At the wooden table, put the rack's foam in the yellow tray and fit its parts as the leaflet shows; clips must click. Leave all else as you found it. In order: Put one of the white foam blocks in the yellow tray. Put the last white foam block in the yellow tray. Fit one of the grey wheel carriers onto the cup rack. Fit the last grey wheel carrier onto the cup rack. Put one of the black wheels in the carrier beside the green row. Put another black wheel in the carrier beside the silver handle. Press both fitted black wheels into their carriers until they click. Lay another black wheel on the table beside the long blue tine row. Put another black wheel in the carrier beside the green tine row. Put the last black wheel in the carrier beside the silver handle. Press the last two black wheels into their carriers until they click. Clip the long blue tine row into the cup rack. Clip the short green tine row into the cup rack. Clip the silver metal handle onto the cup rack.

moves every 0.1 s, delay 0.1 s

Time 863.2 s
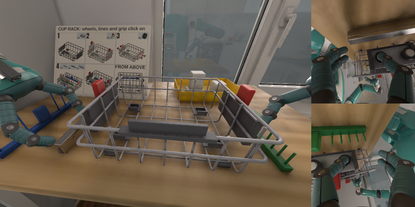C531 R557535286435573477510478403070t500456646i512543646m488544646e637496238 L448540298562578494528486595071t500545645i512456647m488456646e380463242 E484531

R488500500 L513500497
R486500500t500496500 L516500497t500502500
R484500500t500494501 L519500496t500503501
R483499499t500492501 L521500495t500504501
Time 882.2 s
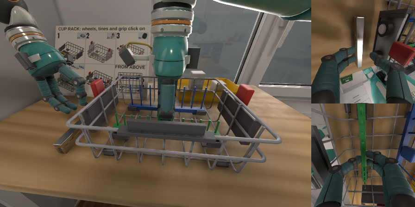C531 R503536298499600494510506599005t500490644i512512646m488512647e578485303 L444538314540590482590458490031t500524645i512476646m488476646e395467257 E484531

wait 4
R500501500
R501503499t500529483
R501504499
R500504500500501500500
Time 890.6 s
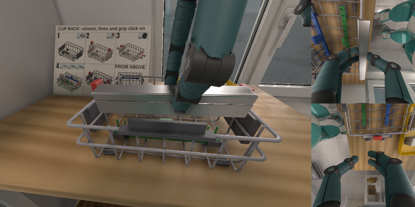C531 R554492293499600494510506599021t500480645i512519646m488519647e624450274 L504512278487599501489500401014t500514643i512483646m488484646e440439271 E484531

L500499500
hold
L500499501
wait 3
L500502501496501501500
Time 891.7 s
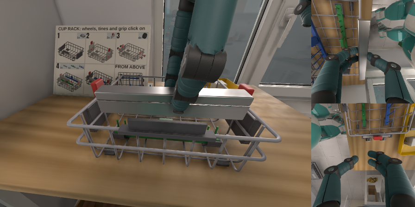C531 R554492293499600494511506599021t500480645i512519646m488519647e624450274 L504514280484598492487490401014t500514643i512483646m488484646e441442272 E484531

L500507501
L500504500
Lt500472486
hold
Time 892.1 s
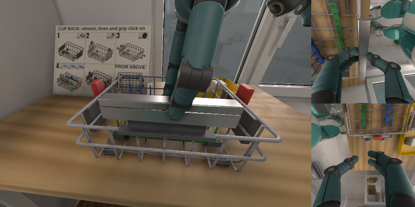C531 R554492293499600494510506599021t500480645i512519646m488519647e624450274 L504517280482597486486483402014t500514643i512483646m488484646e443446273 E484531

hold
hold
hold
hold
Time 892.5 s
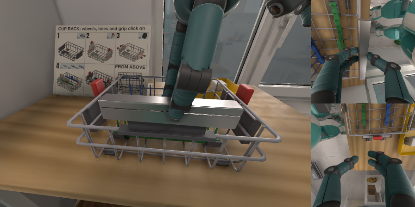C531 R554492293499600494510506599021t500480645i512519646m488519647e624450274 L504517280483597486486484402014t500515644i512483646m488484646e442446273 E484531

L501501501500499500500
L501503501
L501504500499499500500
L501504500
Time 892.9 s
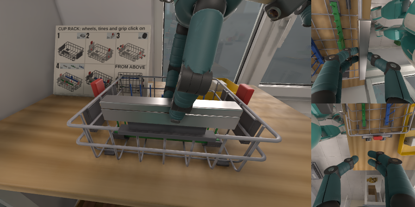C531 R554492293499600494511506599021t500480645i512519646m488519647e624450274 L504518281483597486487483402014t500515644i512483646m488484646e443446273 E484531

L500504500
L500504500
hold
L500501500
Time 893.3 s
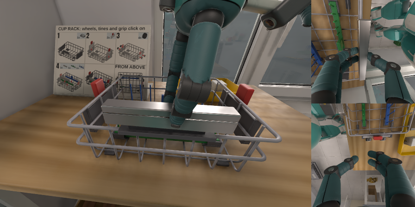C531 R554492293499600494510506599021t500480645i512519646m488519647e624450274 L504520281483597485488483402014t500515644i512483646m488484646e443447274 E484531

hold
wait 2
L500504500
L500509500
L500511500
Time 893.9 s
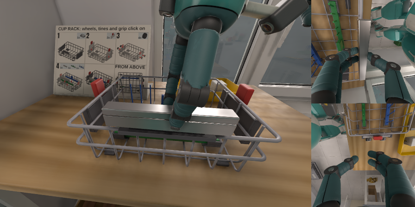C531 R554492293499600494510506599021t500480645i512519646m488519647e624450274 L504522281483597485488483402014t500515644i512483646m488484646e443449274 E484531

L500511500
L500513500
L500515500500500500500
L500514499t500467479i500525489m500524489
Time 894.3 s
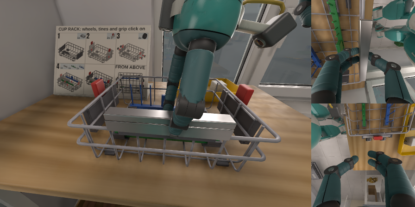C531 R554492293499600494510506599021t500480645i512519646m488519647e624451274 L504524281483597486488483402013t500516645i512485644m488486644e443450274 E484531

hold
hold
hold
L501507498
L501503498
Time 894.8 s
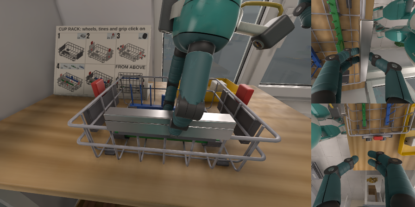C531 R554492293499600494510506599021t500480645i512519646m488519647e624451275 L504524281483598486488484402013t500517644i512486644m488486644e443450274 E484531

L501499498
L501496498
L501495499
L500496499
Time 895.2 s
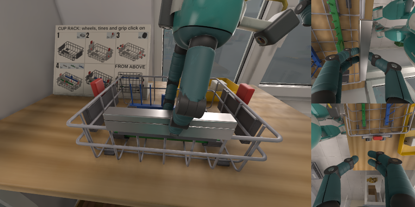C531 R554491293499600494510506599021t500480645i512519646m488519647e624450274 L504523281483597486488484402014t500516644i512485645m488486645e443450274 E484531

L500497499
hold
hold
L500500499t500482492i500514495m500513495
L500502499t500499500i500501500m500501500
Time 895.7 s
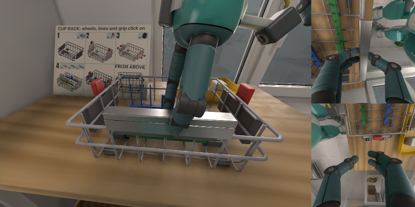C531 R554491293499600494510506599021t500480645i512519646m488519647e624450274 L504523281483598486488484402014t500516644i512485645m488486645e443449274 E484531

Lt500501500i500499500m500499500
Lt500502499i500497500m500497500
L500501500t500503499i500496500m500496500
L500499500t500507500i500492501m500492501
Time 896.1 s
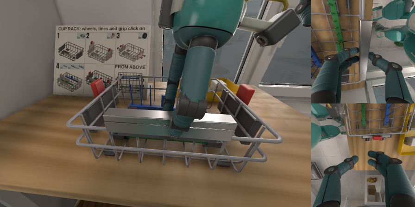C531 R554492293499600494510506599021t500480645i512519646m488519647e624450274 L504523281483597485488483402020t500519644i512482645m488483645e443450274 E484531

L500491500t500508501i500492501m500491501
L500480500e500486497
L500465500e499477495
L500452500i500498501
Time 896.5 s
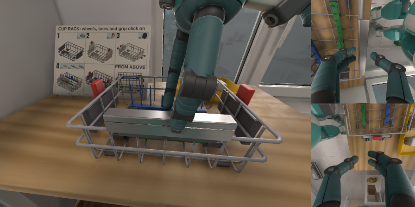C531 R554492293499600494510506599021t500480645i512519646m488519647e624450274 L504514281483597486488483402035t500527645i512475646m488474646e443444273 E484531

L500447500
L500448500t500501500
L500460500
L500475500
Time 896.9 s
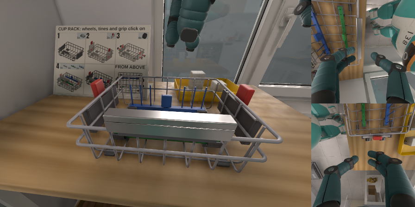C531 R554492293499600494510506599021t500480645i512519646m488519647e624450274 L504495281483598486488483402037t500528645i512473647m488474646e442435270 E484531

L500488500m500499501
hold
hold
hold
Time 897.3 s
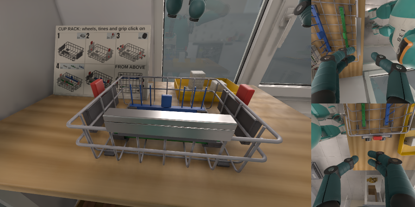C531 R554492293499600494510506599021t500480645i512519646m488519647e624450274 L504490281483597485488483402038t500528645i512473647m488473647e442432269 E484531

hold
hold
hold
hold
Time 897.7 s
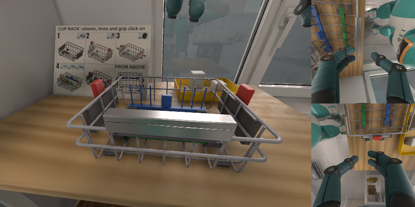C531 R554492293499600494510506599021t500480645i512519646m488519647e624450274 L504490281483597485488483402038t500528645i512473647m488473647e443432269 E484531

hold
hold
hold
hold
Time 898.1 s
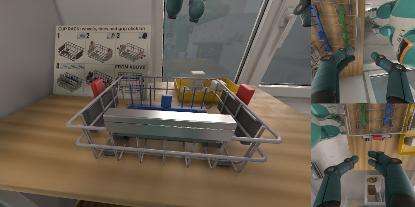C531 R554492293499600494510506599021t500480645i512519646m488519647e624450274 L504490281483597485488483402038t500528645i512473647m488473647e443432269 E484531

done
